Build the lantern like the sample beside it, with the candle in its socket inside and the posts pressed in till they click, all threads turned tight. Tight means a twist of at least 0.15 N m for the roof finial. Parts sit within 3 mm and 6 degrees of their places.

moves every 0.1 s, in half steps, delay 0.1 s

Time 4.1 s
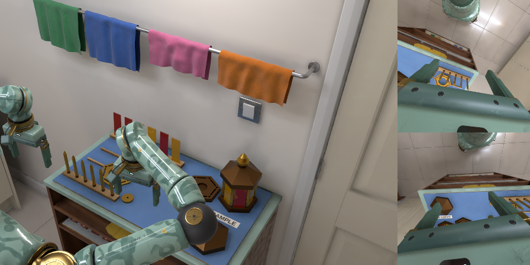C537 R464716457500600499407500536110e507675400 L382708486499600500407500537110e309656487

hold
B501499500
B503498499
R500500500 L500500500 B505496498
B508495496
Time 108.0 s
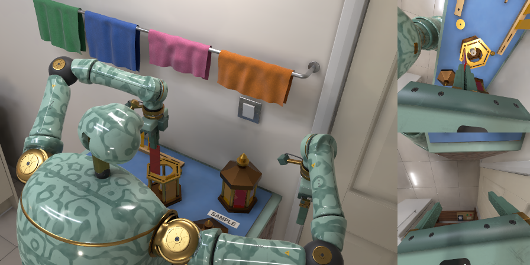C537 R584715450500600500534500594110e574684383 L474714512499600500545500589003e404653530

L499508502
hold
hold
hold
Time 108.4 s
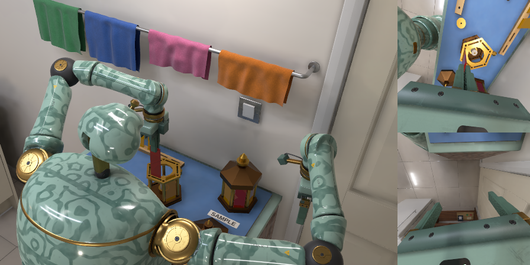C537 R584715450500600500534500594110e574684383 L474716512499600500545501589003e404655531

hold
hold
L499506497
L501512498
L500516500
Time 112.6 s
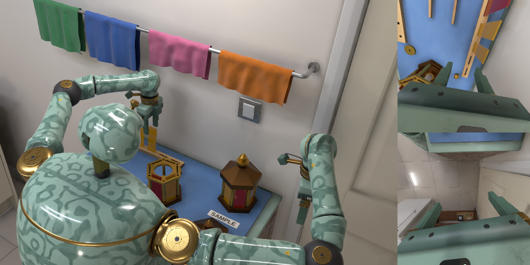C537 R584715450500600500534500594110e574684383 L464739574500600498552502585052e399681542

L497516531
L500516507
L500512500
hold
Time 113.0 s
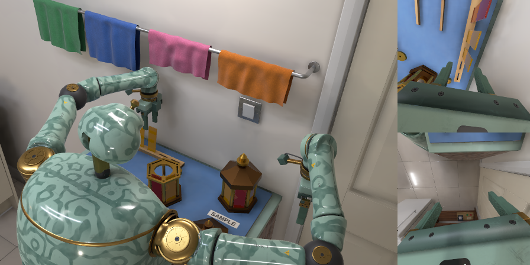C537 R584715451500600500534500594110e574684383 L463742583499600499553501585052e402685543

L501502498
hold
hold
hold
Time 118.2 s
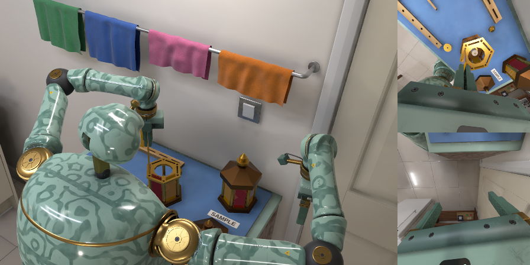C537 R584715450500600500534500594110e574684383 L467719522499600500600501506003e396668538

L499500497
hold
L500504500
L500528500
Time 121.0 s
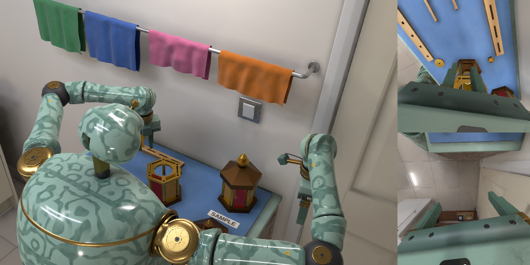C537 R584715450500600500534500594110e574685383 L461740546500600499593501538037e389682542

L474498597502462501505
L474496597502460501500
L473498599502460501506
L474498600500460500500
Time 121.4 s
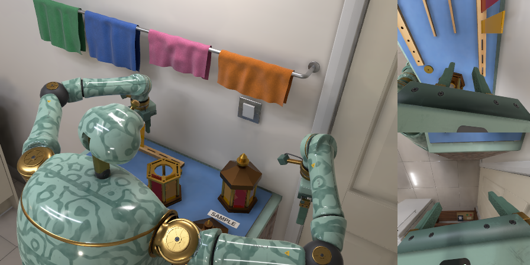C537 R584715450500600500534500594110e574685383 L455739567499600499578501563048e387683542

L476498598500460500504
L477502592503464499500
L478510579504468500500
L489516547502480501500
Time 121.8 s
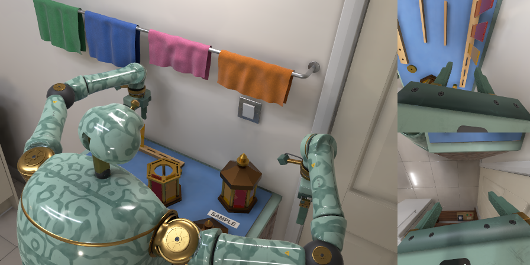C537 R584715450500600500534500594110e574685383 L450740587500600499558501582052e392684543

L496518517
L502514501
L501508498503500499500
L500504500
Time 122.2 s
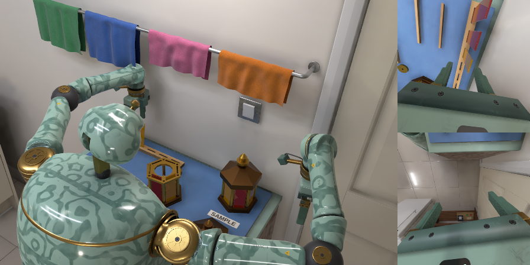C537 R584715450500600500534500594110e574685383 L449743591499600499553502585052e395687543

hold
hold
hold
L501518498
L501538498
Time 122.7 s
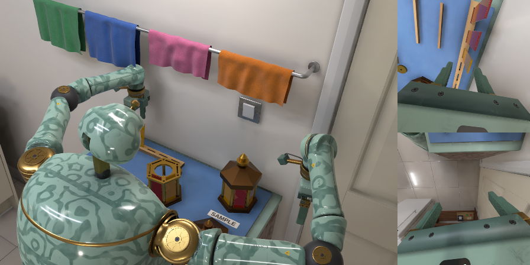C537 R584715450500600500534500594110e574685383 L449744591499600500553501585052e395687543

L498534499
L498514499
L498502499
hold
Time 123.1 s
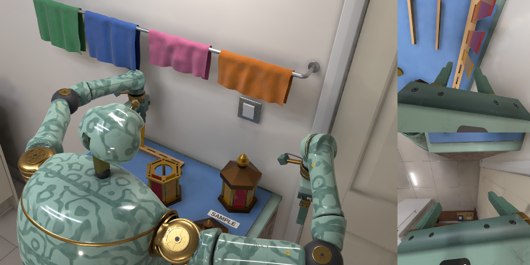C537 R584715451500600500534500594110e574685383 L449749591499600499553501585052e395690544

hold
L500500500500502500460
L501500498500502500460e503492499
L501498498500500500460
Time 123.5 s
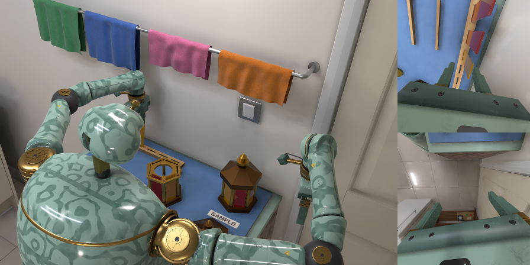C537 R584715451500600500534500594110e574685383 L449750591499600499553501585028e395690544

L501498498500498500487
L498498499
L497498501500500500500
hold
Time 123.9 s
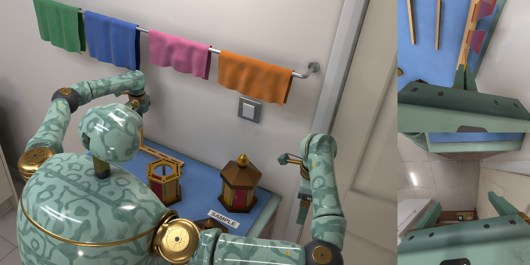C537 R584715451500600500534500594110e574685383 L450750591499600499553501585003e395689543

hold
hold
L499478497
L501458491
L505452463
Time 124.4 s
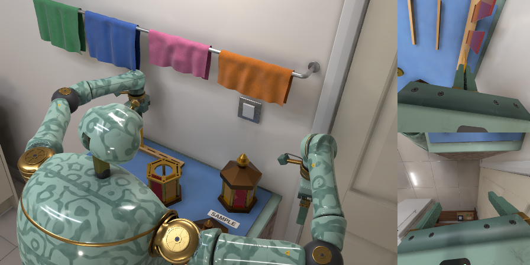C537 R584715451500600500534500594110e574685383 L449748591499600499553501585003e395688543

L510460428500498500500
L516470404500496500500
L520476394498496499500
L528464400497496501500
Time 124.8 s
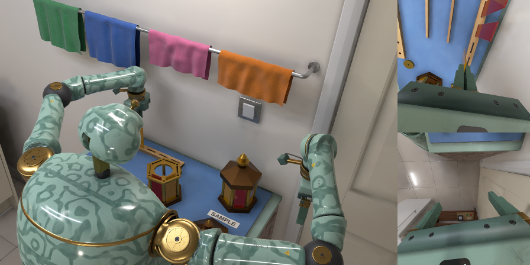C537 R584715450500600500534500594110e574685383 L452740578499600501552500586003e388682542

L534446410497496501500
L541434417
L546432420498498499500
L553430424498496499500
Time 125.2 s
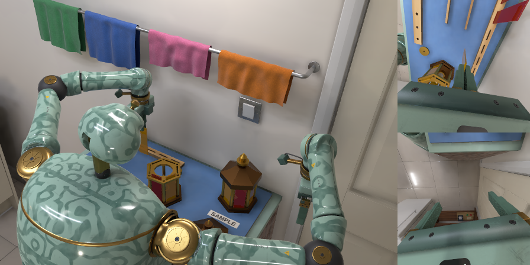C537 R584715450500600500534500594110e574684383 L458730559499600500550500587003e388674540

L558432430e553440479
L570442435500496500500
L577458438500496500500
L577478442
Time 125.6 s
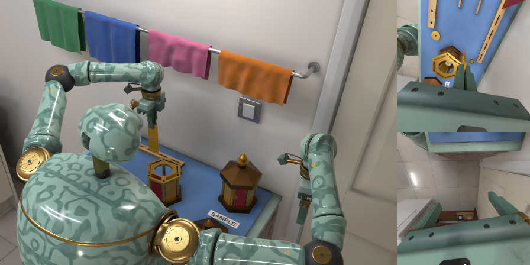C537 R584715450500600500534500594110e574684383 L471716544500600500547500588003e399662536

L570494450498498499500
L544508469
L515516488
L500514500
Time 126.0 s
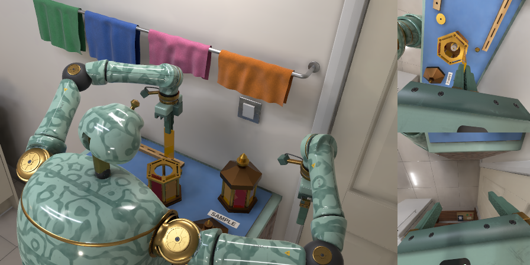C537 R584715450500600500534500594110e574684383 L485714534499600500546501589003e412659533

L497510501
hold
hold
hold
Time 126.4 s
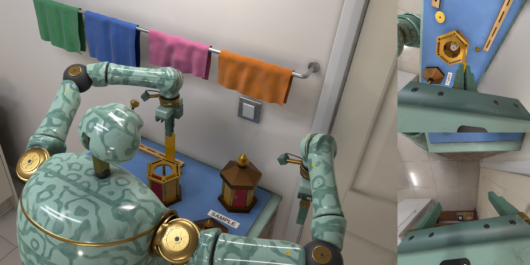C537 R584715450500600500534500594110e574684383 L485716534500600499546501589003e412661533

hold
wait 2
L499506502
L496512502500498500500
L497516501
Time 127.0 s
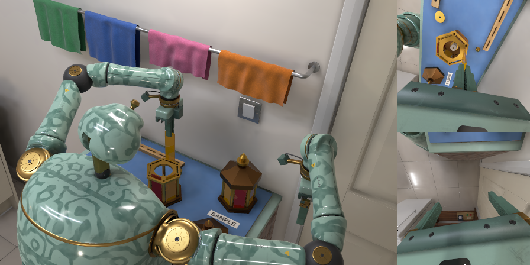C537 R584715450500600500534500594110e574684383 L485717534500600499546501589003e412661534

L498514499
L500508500
hold
L498500499
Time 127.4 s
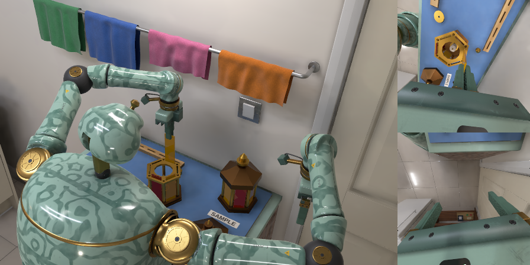C537 R584715450500600500534500594110e574684383 L485720534500600499545501589003e412662534

hold
L498504499
L500528500
L500556500
L500578500502500501500
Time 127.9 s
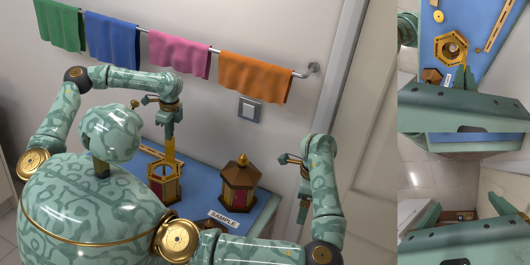C537 R584715450500600500534500594110e574684383 L485722534500600499545501589003e412664535

L500588500
L500584500
L500570500
L498550499
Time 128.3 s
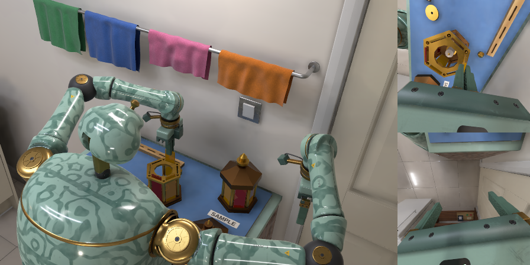C537 R584715450500600500534500594110e574684383 L485740534499600500545500589003e413673538

L498534499
L498516499
hold
hold
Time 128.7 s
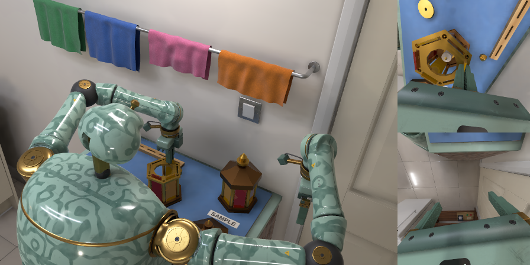C537 R584715450500600500534500594110e574684383 L485748534499600500545500589003e414678540

L500498500500500500513
hold
hold
hold
